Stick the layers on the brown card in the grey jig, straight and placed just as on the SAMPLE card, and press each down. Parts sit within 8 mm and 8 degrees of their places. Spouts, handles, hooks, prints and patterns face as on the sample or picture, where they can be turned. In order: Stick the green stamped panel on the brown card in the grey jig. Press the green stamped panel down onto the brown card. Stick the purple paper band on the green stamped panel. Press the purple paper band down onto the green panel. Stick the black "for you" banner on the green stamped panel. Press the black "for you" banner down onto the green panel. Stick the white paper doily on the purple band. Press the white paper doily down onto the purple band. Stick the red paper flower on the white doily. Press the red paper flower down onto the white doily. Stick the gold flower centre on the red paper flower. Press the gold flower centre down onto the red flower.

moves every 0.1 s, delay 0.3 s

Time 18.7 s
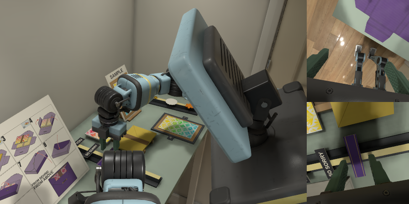C531 R472686463500600500590500456042e531638513 L493651350501600500516500599110e504609274

R497505500500499500500
R495510499
R496512499500499500500
R498512499e499501499
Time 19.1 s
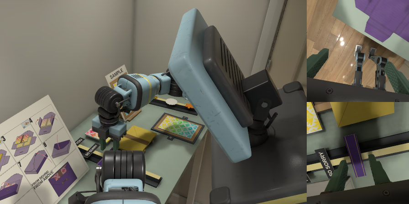C531 R472687463500600500590500457042e531638513 L493651350501600500516500599110e504609274

R500510500
R500507500
R500505500
R500502500
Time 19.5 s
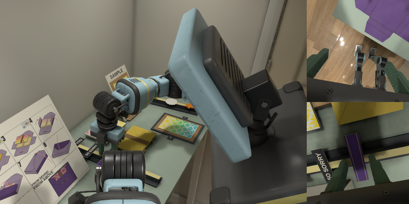C531 R471692463500600500591500458042e531639512 L493651350501600500516500599110e504609274

hold
hold
R500501500500500500482
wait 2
R500501500500500500497
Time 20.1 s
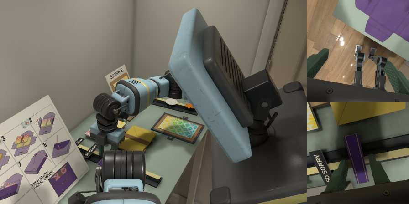C531 R471693463500600500591500458040e531639512 L493651350501600500516500599110e504609274

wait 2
R502497502
R505490505
R514484514
R527483525
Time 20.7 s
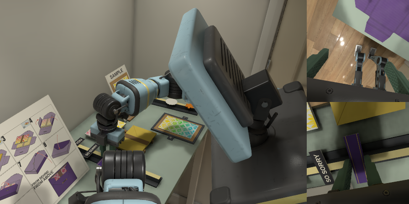C531 R471693463500600500591500458025e531639512 L493651350501600500516500599110e504609274

R536485534
R539489537
R540493537
R540496537
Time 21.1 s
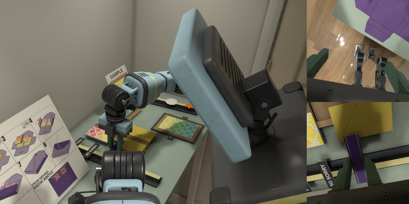C531 R481686473500600500591500458025e542637521 L493651350501600500516500599110e504609274

R539498538
R540500538
R540502537
R539502537
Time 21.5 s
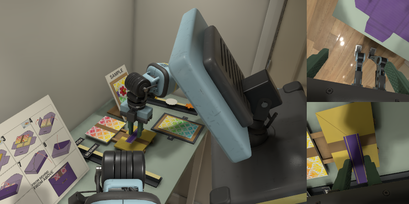C531 R498684490500600500591500458025e565635530 L493651350501600500516500599110e504609274

R539504538
R540506538
R540509537
R539513536e546496492
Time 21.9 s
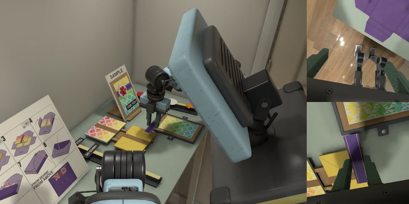C531 R515685506500600499591500458025e588633533 L493651350501600500516500599110e504609274

R531514530
R520513520501500500500
R511510510
hold
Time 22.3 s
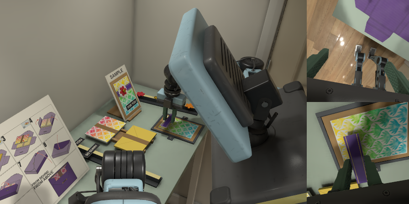C531 R531690522500600499591500458025e608631530 L493651350501600500516500599110e504609274

hold
R499500500
hold
R499503500
